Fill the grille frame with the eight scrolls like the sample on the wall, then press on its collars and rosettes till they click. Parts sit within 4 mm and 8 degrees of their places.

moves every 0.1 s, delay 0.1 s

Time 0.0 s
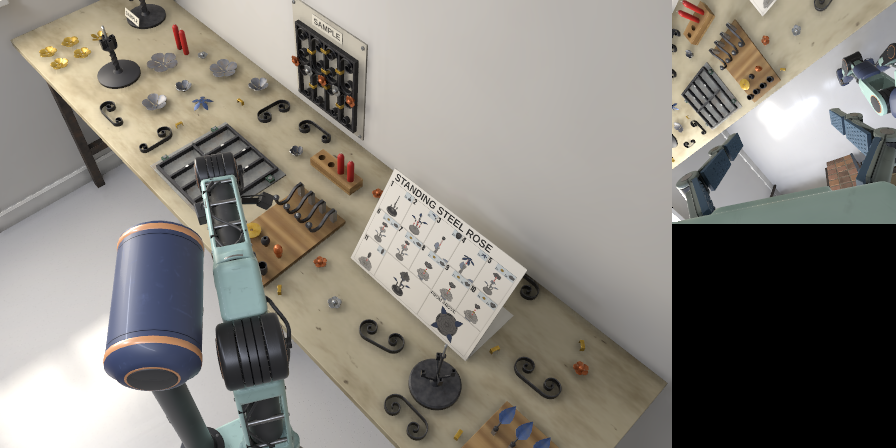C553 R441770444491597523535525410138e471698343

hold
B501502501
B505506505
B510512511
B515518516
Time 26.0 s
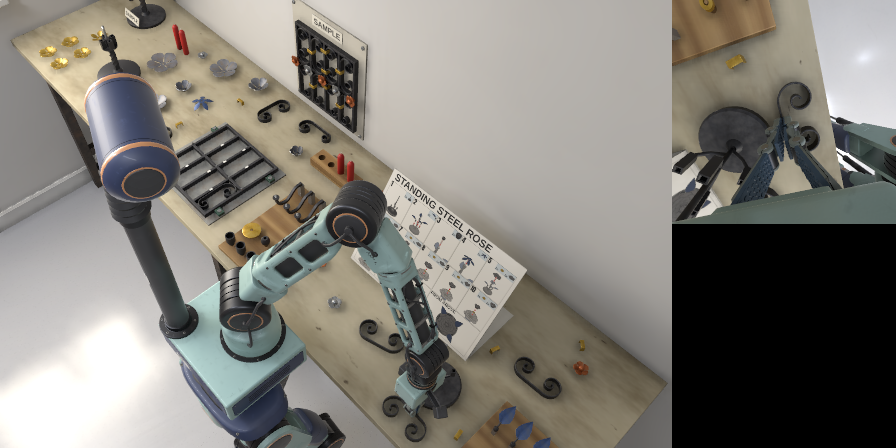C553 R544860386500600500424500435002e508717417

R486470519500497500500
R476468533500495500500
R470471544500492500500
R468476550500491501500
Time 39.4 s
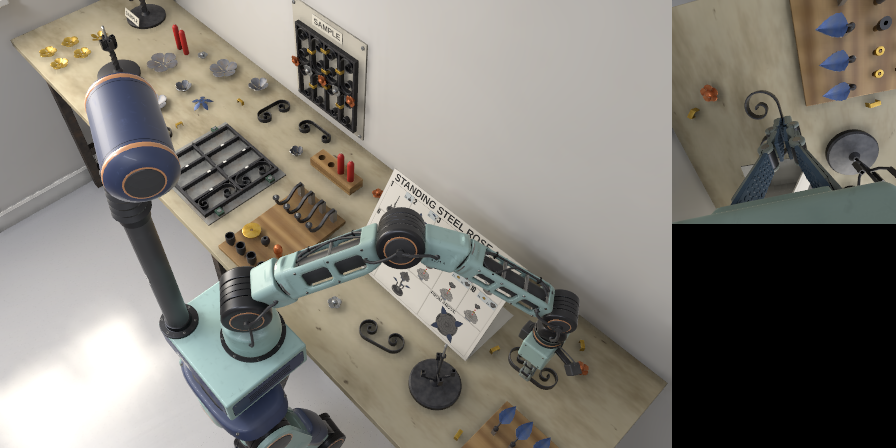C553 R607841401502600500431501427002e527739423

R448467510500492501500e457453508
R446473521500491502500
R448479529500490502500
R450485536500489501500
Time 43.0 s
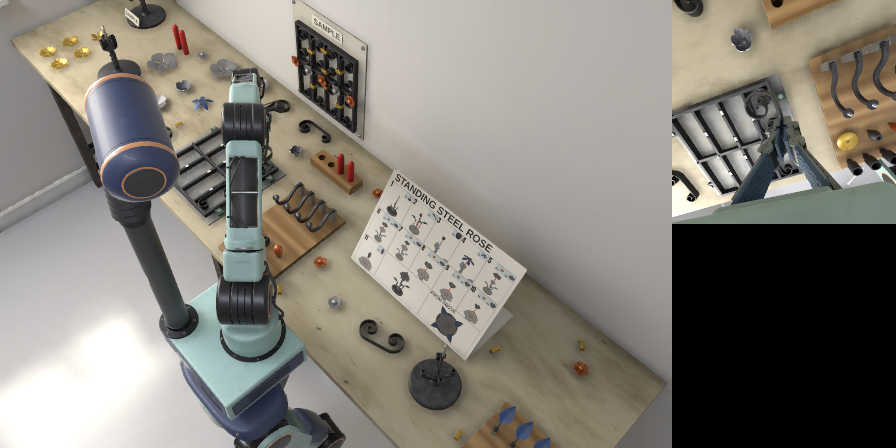C553 R437839568500600499564499423002e448738491

R475530530501497501500
R486526518
R494521509502499500500
R499511503
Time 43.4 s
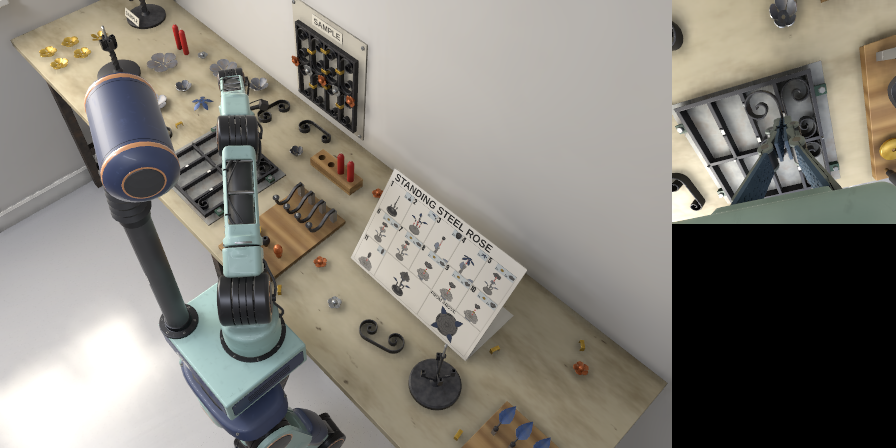C553 R427851579500600499567499425002e443753499

hold
R501500500
hold
hold
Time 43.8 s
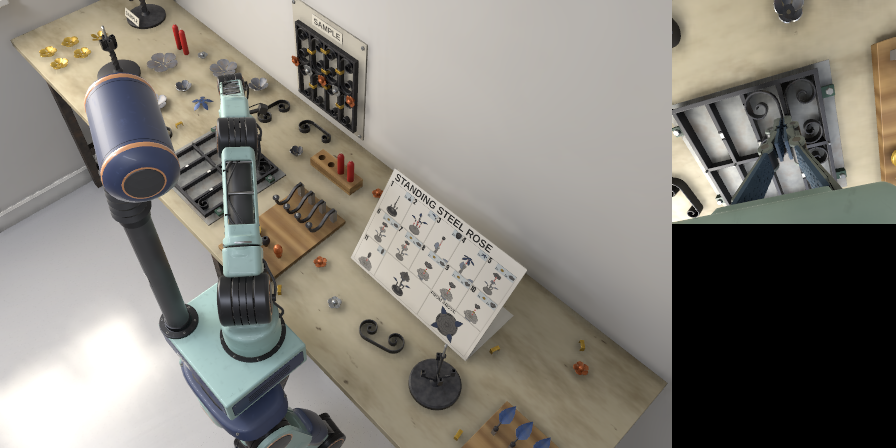C553 R427853579500600500567500426002e443753499

hold
R501501500
R501503500
R500504500
R500504500
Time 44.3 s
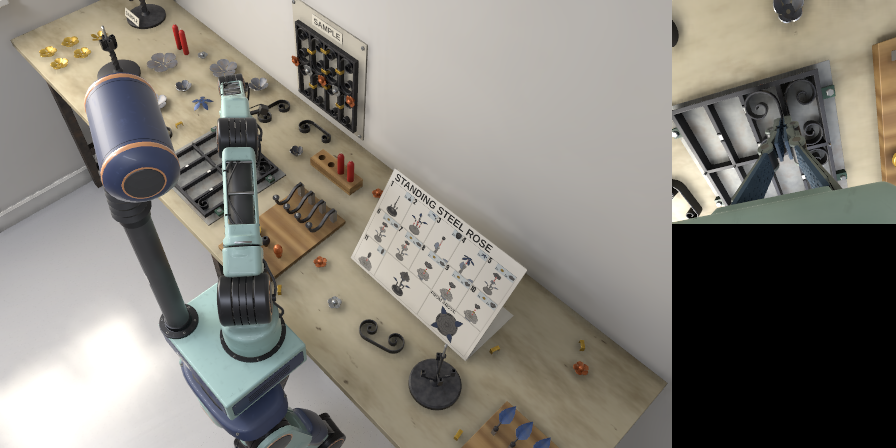C553 R427854579500600500567500426002e444753499

R500504500
R500504500
R501505500
R500503500
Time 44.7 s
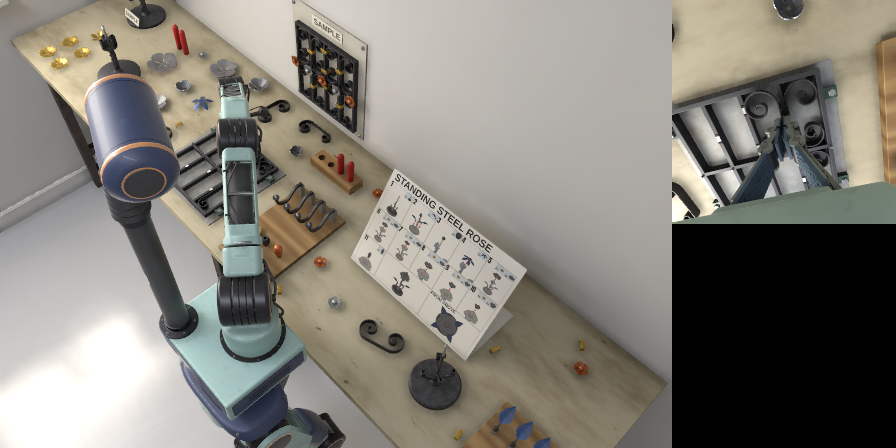C553 R427856579500600500567500426002e443754499

hold
hold
hold
R500500500500500500510
R500500500500500500508
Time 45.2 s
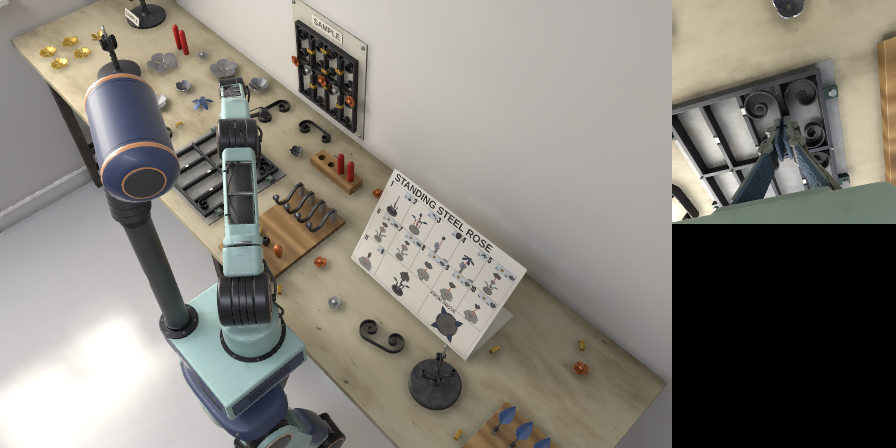C553 R427857579500600500567500426002e443754499

hold
hold
hold
hold
R501490497500500500506
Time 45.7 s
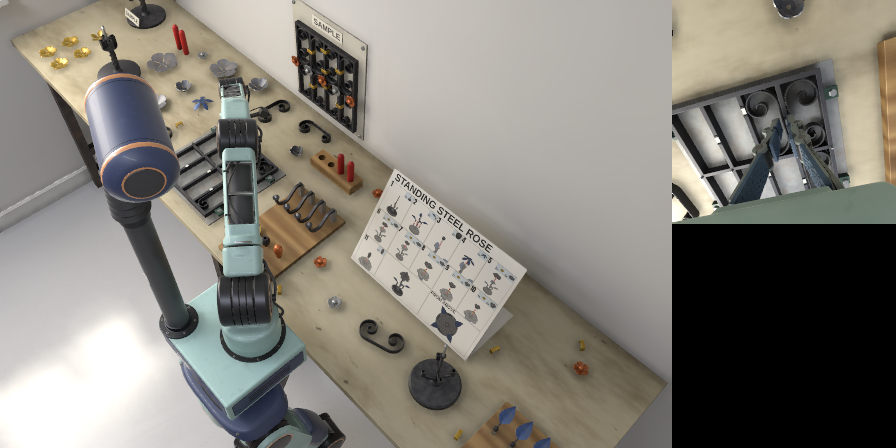C553 R427857579500600500567500426013e443754499

R503480491500501500508
R508476474500503500500
R513479457500506500500
R517482445500508500500
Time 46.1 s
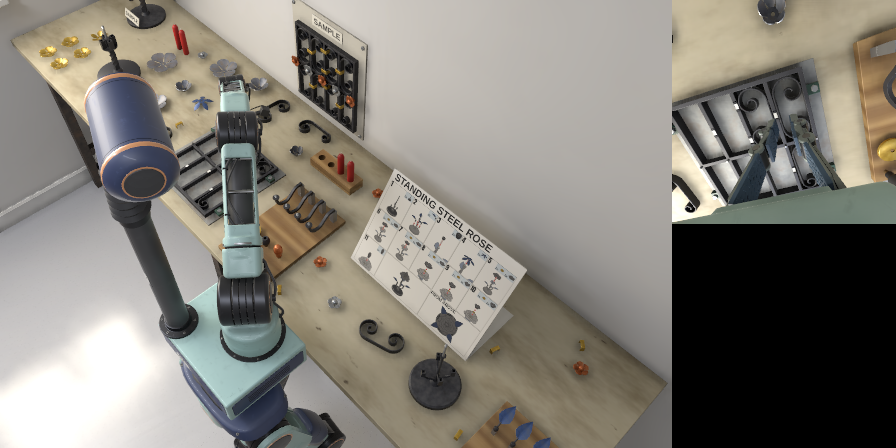C553 R431848569500600501563501423022e446738491

R520486441499509500500
R524490439499511500500
R526491440499512500500
R529492442498514500500
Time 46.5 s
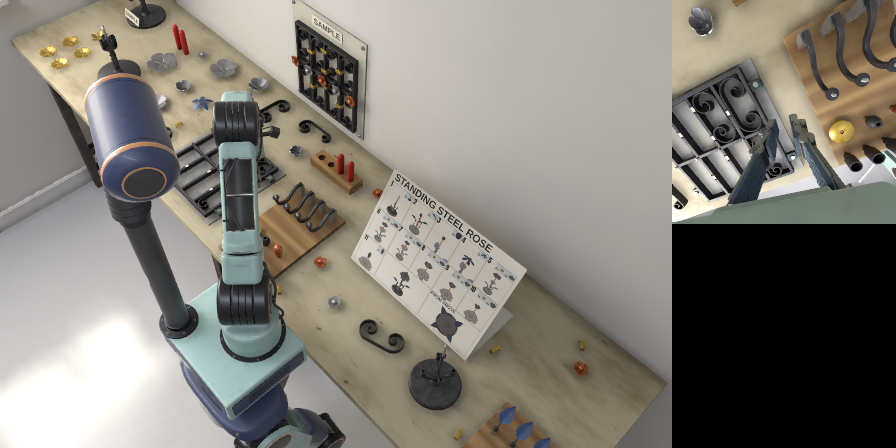C553 R440843543500600502551502414022e450719474

R532493443498515500500
R536495446499516500500
R539496447499516500500
R542497449498516500500
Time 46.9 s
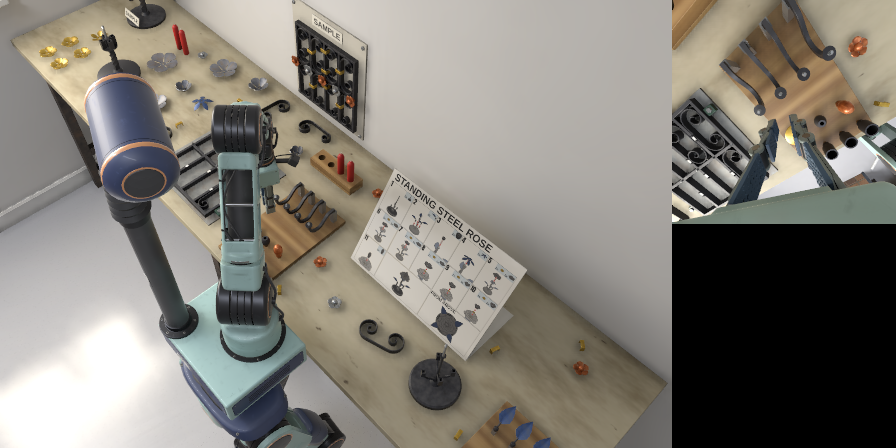C553 R455841519500600502529502404022e454707457

R542499452498516500500
R544500452499517499500
R544501452499517499500
R543502453499517500500
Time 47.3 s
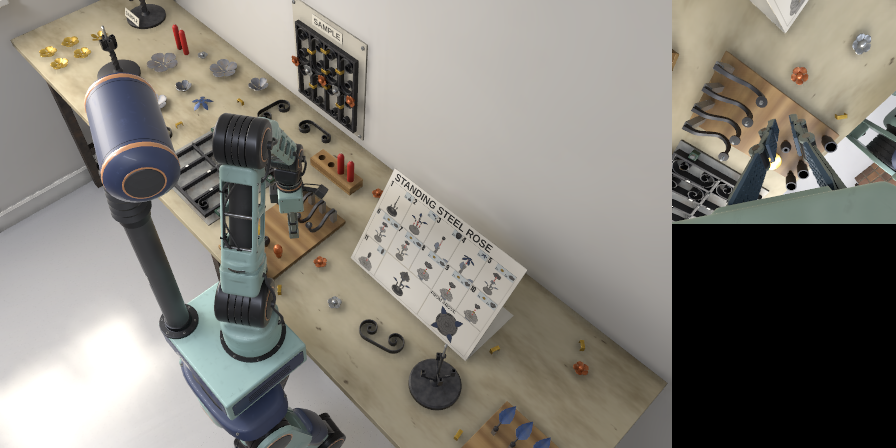C553 R472840501500600501508501400022e457703447

R544503453499517500500
R544504452499516499500
R542504453499515499500
R543505451499515500500
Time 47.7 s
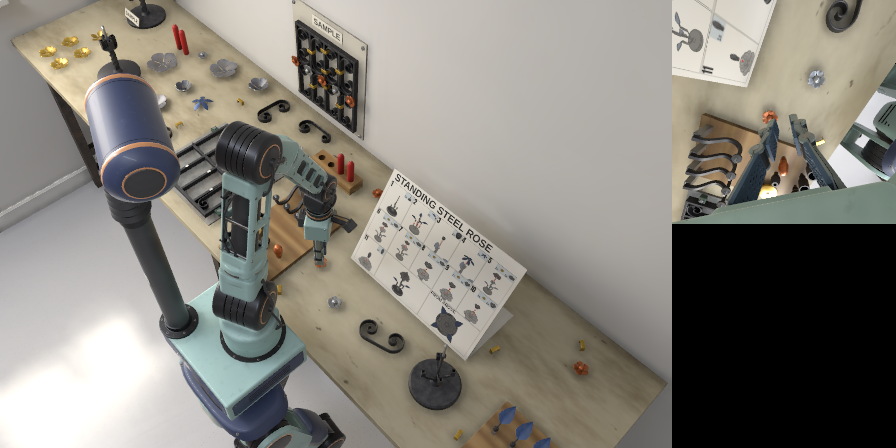C553 R493842477500600501480501402022e462700436

R542506451499515500500
R541507451499514499500
R540508449498512499500
R536509448498510499500
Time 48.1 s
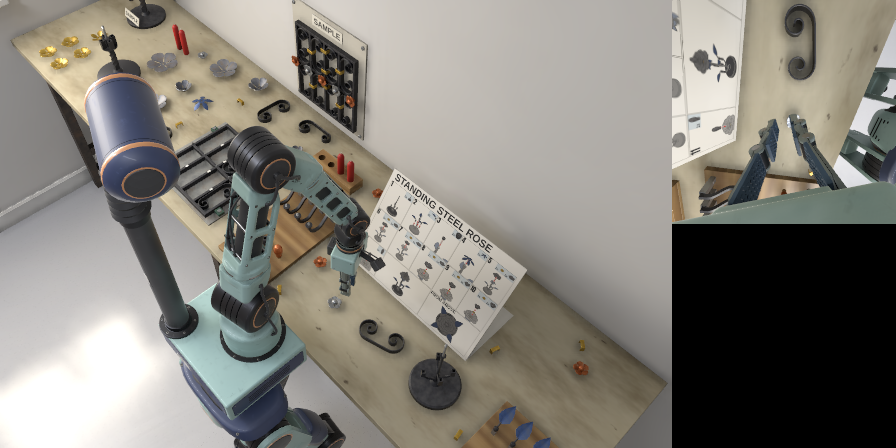C553 R510845455499600501460501408022e469701433

R534510446499509499500
R529514448499508499500
R524517456499506499500
R515519472499504500500
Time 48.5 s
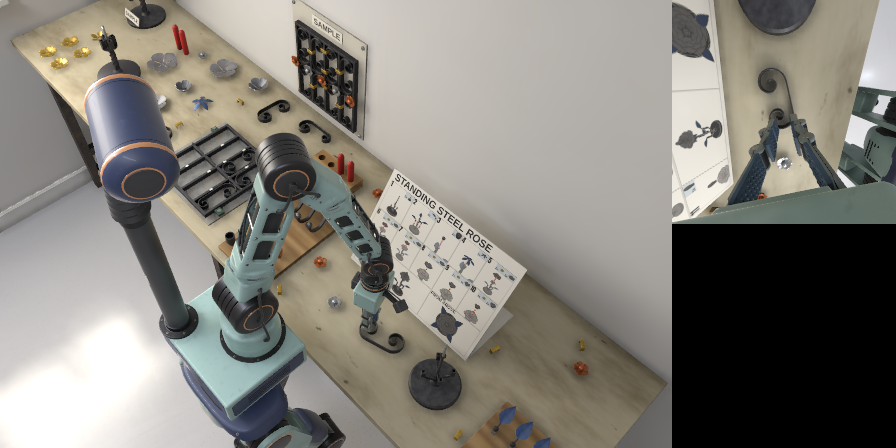C553 R522850434500600501449500414022e481704431

R507519486
R502512496
hold
hold
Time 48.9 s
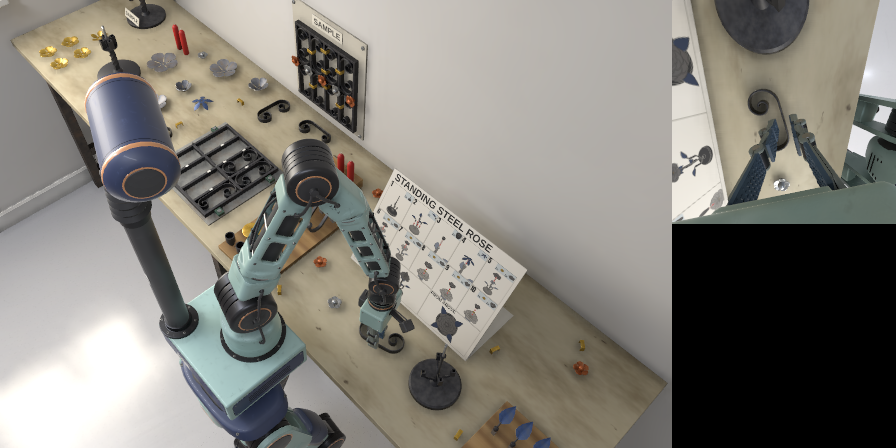C553 R524856430500600500448500415022e487706431

hold
hold
R501505500
R501509500
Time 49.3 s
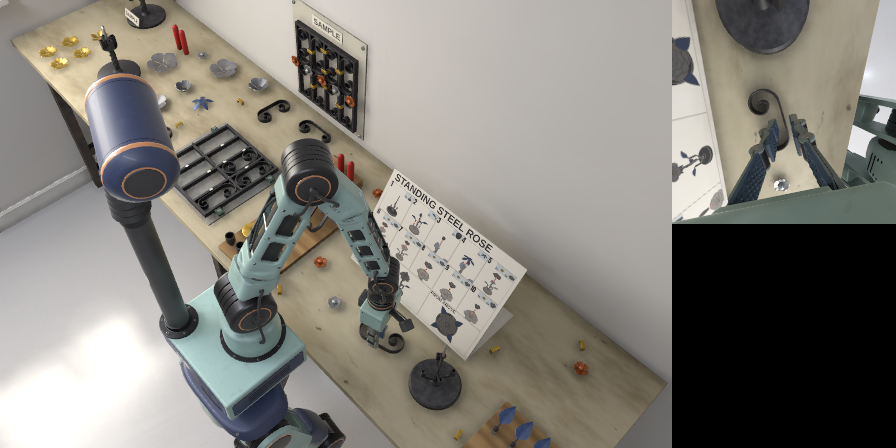C553 R524856430500600500448500415022e488707432

R501509500
R501507500
R500506500
R500504500
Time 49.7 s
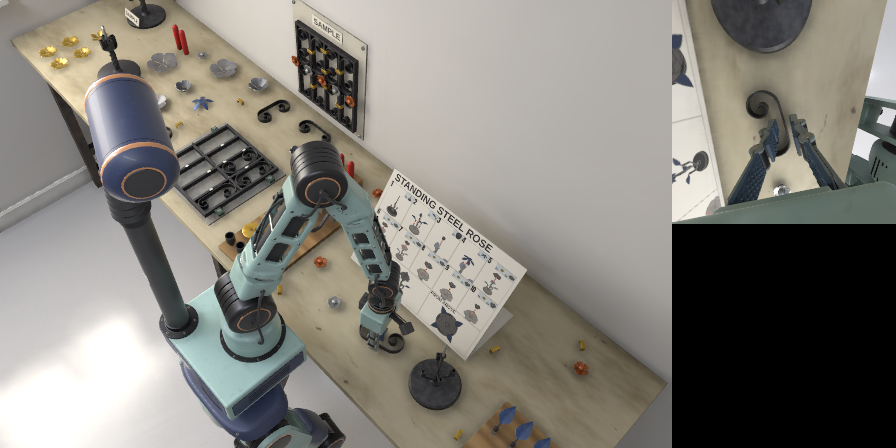C553 R525860430500600500448500415022e491708432

R500502500500500499500
hold
hold
R500500500500500500478
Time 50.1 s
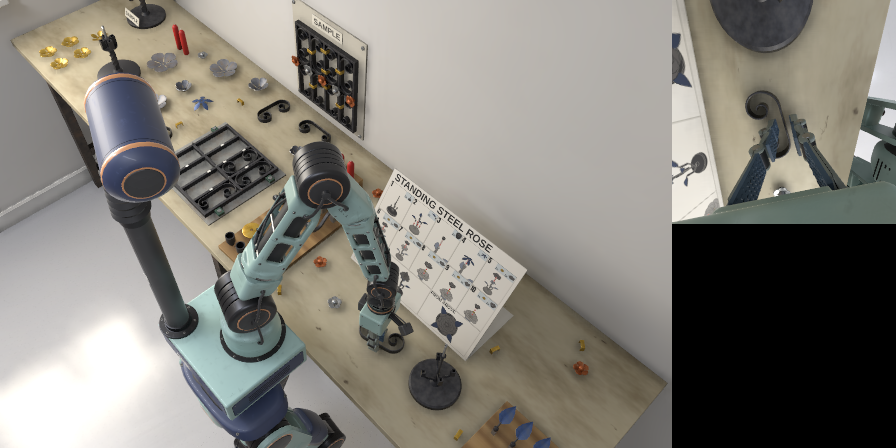C553 R525860430501600500448500415022e492709432

hold
hold
hold
hold
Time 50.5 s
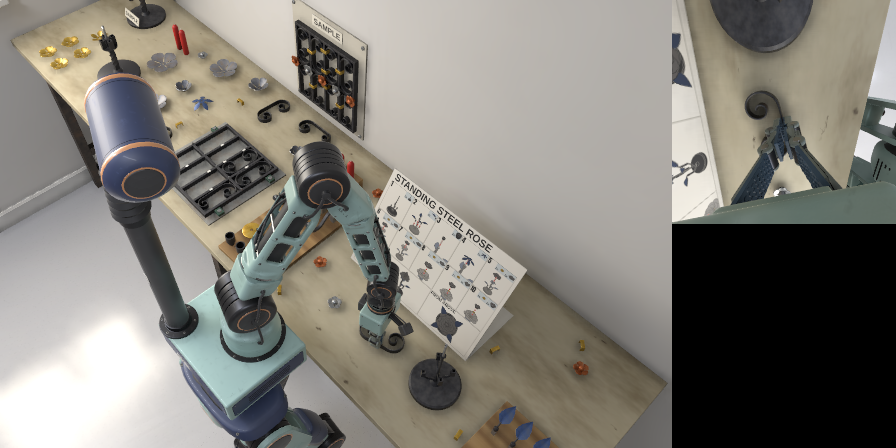C553 R525860430501600500448500415002e492709432

hold
hold
hold
R500491502500499500500
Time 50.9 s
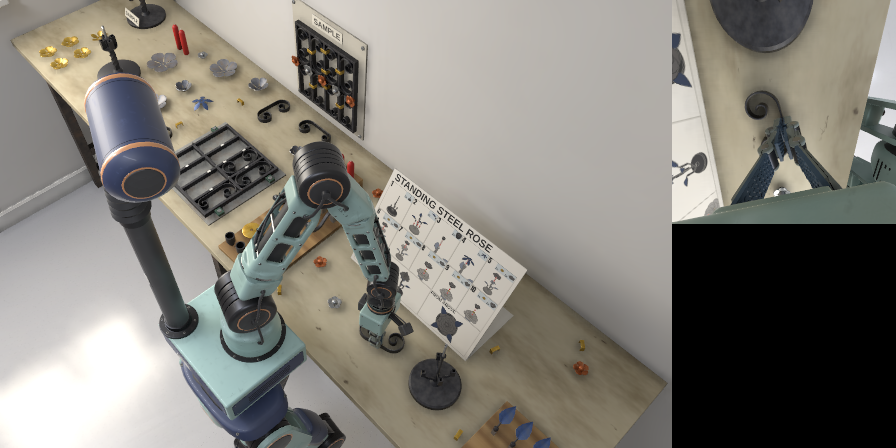C553 R525860430501600500448500415002e492709432

R501481507500498500500
R502470519500493500500
R503463531500488500500
R503460540500484500500
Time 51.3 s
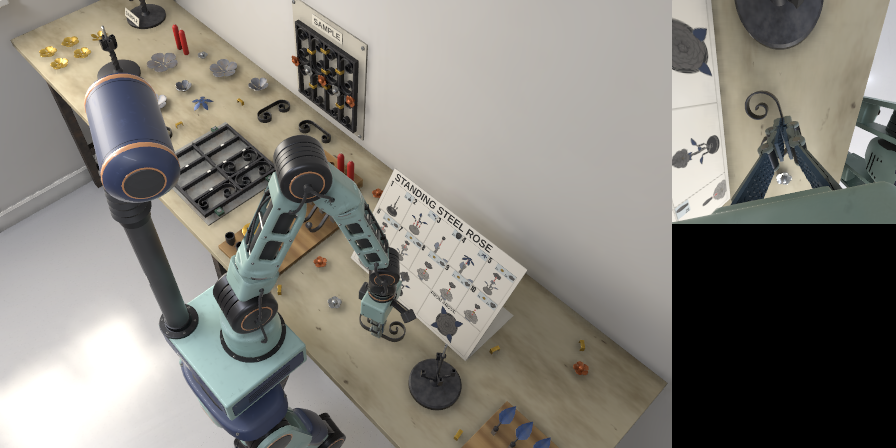C553 R525851436501600500454500411002e484705433

R503462542500484500500
R503470535500487500500
R502480525501490500500
R501490513
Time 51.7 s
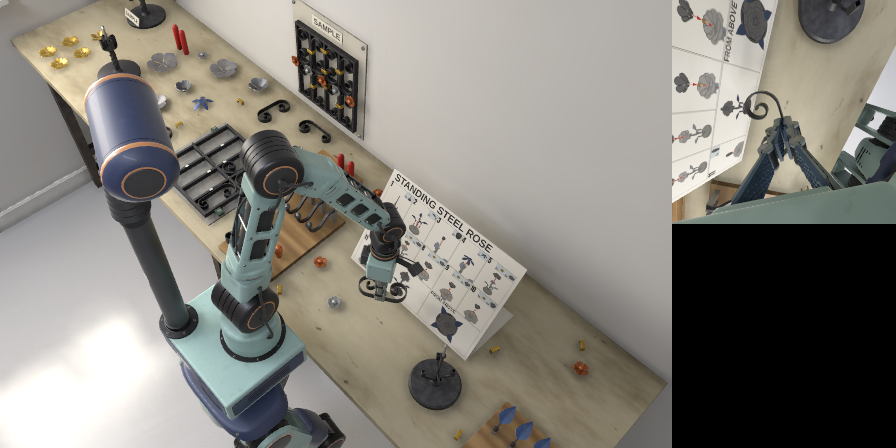C553 R526836451501600499474499403002e472701431

R500496504501498500500
hold
R500500500
hold
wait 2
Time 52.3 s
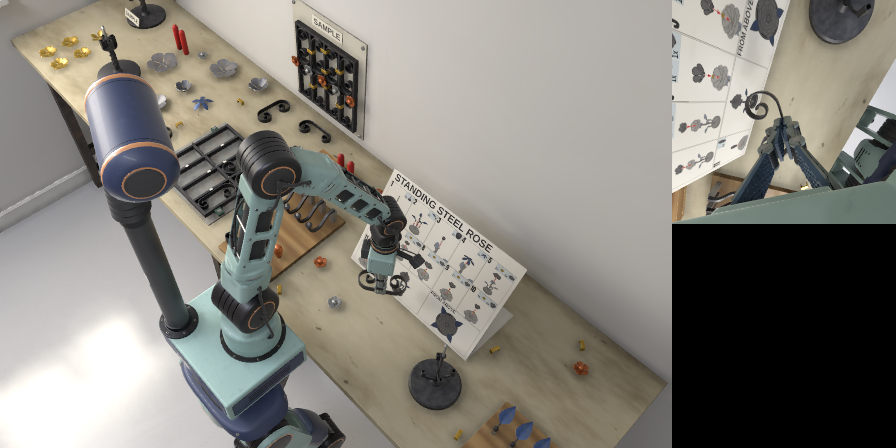C553 R526835454501600500477500403002e470701431

B499503500
B498506500
B497509500
B497513500
B496516500
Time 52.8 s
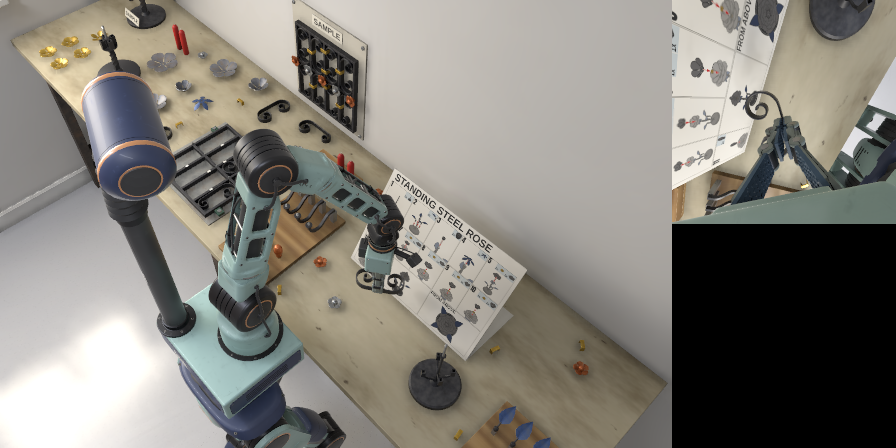C553 R524835455501600500477500403002e467701433

B495519500
B494521501
B493524501
B492526500
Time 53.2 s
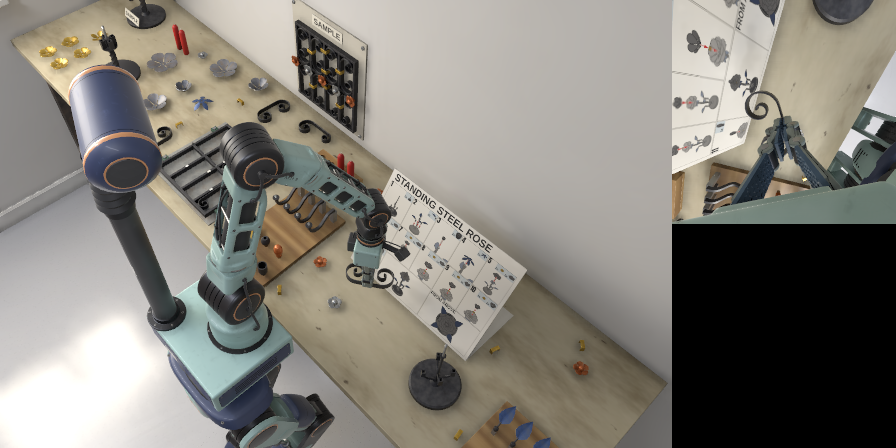C553 R516835460501600500478500403002e459701438

B492529500
B491532500
B491533501
B490534501
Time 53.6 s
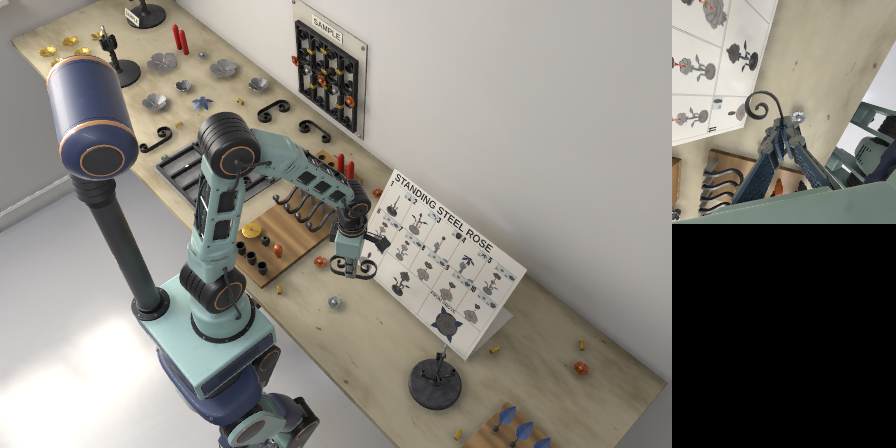C553 R505835467501600500478500403002e447701445

B489536501
B489538500
B489538500
B489538500
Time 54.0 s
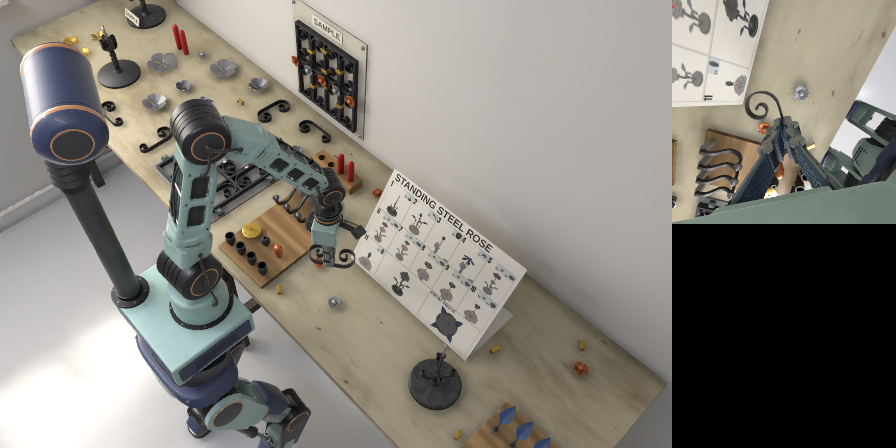C553 R492835475501600500478500403002e437701452

B489539501
B489540501
B489540501
B489539500
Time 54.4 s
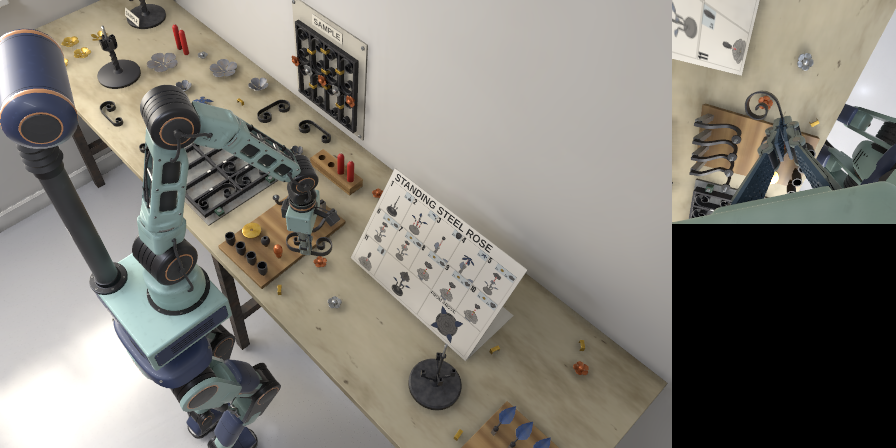C553 R477835484501600500478500402002e422701461

B489538500
B489537500
B490536501
B491534501
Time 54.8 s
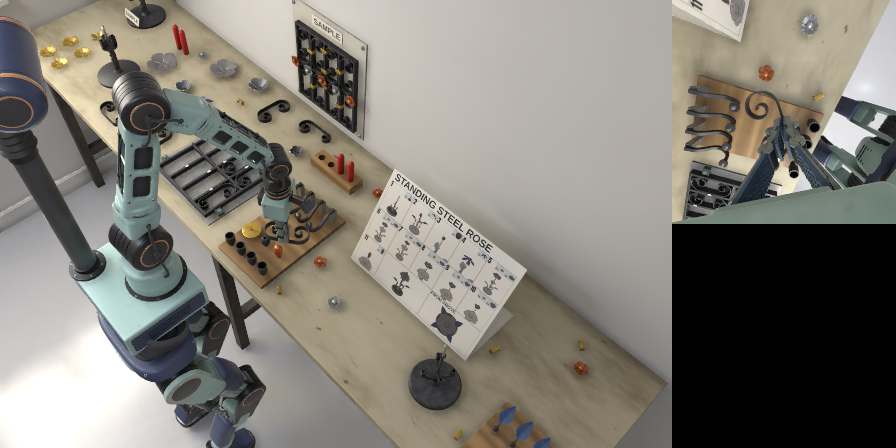C553 R462835494501600500478500402002e407701470

B491532501
B491532500
B491530500
B492526500
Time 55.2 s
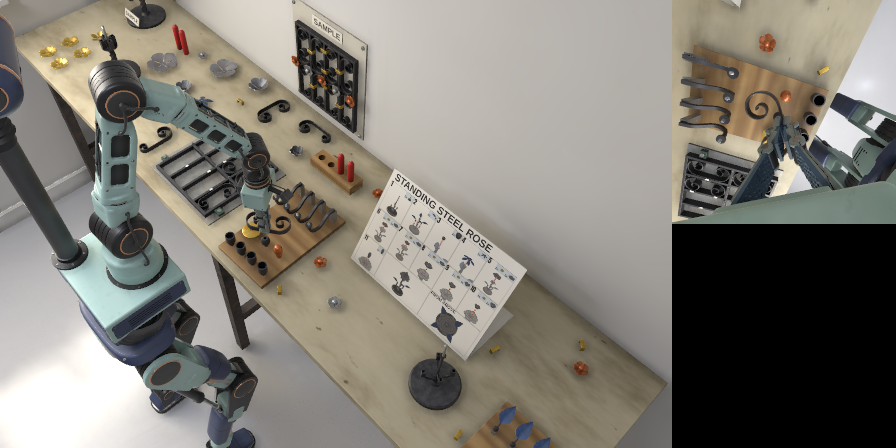C553 R450835502501600500478500402002e394701478

B493524501
B494521501
B495519500
B496516500
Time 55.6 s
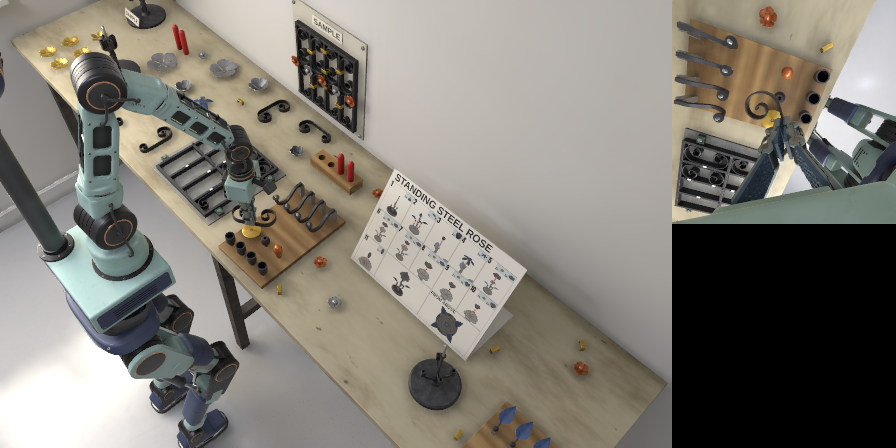C553 R440835508501600500478500402002e384701484

B497512500
B497509500
B498506500
hold
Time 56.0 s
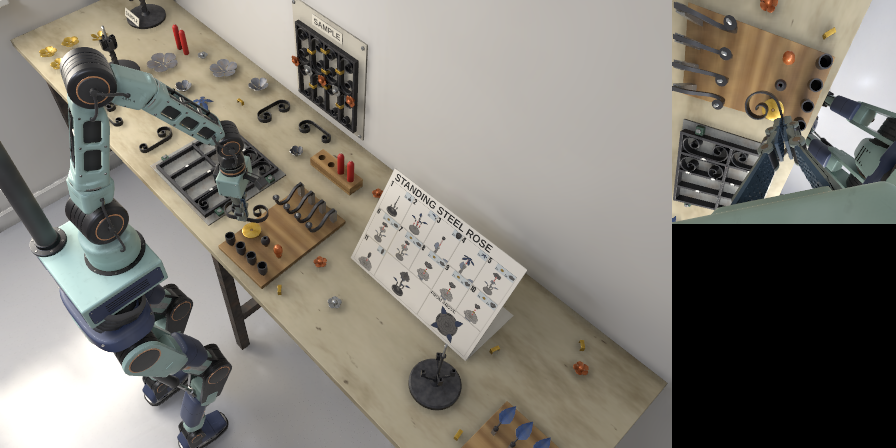C553 R435835511501600500478500402002e379701488

B500503500
B500508500
B500515500
B500521500
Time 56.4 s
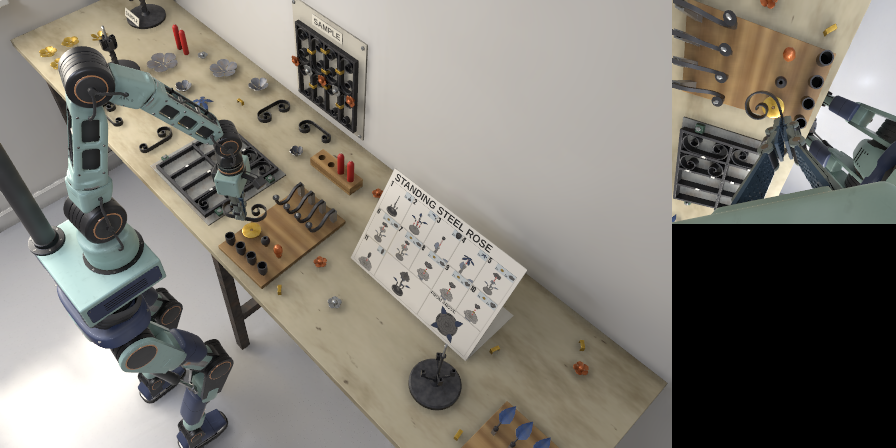C553 R434835512501600500478501402002e378701489

B500526500
B500530500
B500533499
B500534499
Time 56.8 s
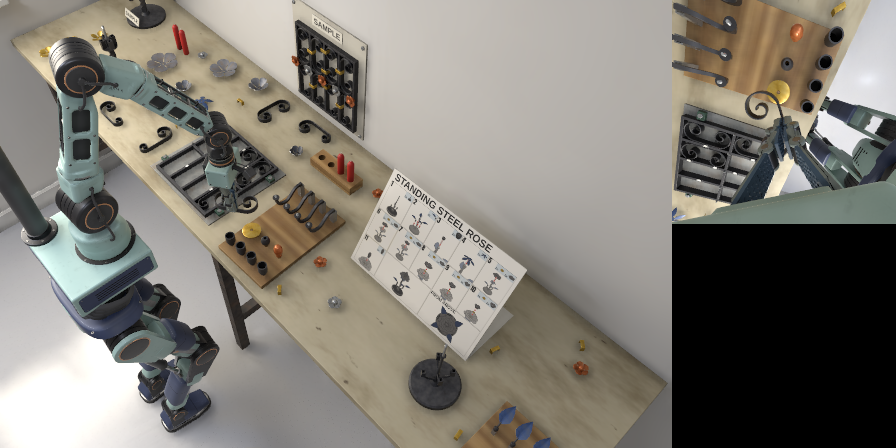C553 R425835521501600500478500402002e368701499

B500534500
B500532500
B500529500
B500525500
